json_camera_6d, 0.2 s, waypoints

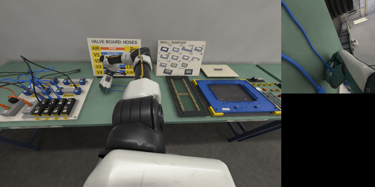R -284 -21 766, -50 57 65, 2 76 -65, 1, tips 18 34 105, 19 57 107, 6 43 70, -10 40 62, -21 39 55. Base. Head -85 49. Camera 577, 4 -65 -76
{"arm": {"position": [-0.284, -0.021, 0.766], "rotation": [0.866, 0.315, 0.389, 0.016, 0.759, -0.651], "gripper": 0.001, "thumb": [0.018, 0.034, 0.105], "index": [0.019, 0.057, 0.107], "middle": [0.006, 0.043, 0.070], "ring": [-0.010, 0.040, 0.062], "little": [-0.021, 0.039, 0.055]}, "base": [0.000, 0.000, 0.000], "head": [-1.482, 0.853]}

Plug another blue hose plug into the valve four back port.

{"arm": {"position": [-0.283, -0.027, 0.764], "rotation": [0.866, 0.315, 0.389, 0.017, 0.759, -0.651], "gripper": 0.000, "thumb": [0.018, 0.043, 0.101], "index": [0.020, 0.048, 0.102], "middle": [0.006, 0.043, 0.067], "ring": [-0.010, 0.040, 0.059], "little": [-0.020, 0.039, 0.054]}, "base": [0.000, 0.000, 0.000], "head": [-1.481, 0.853]}
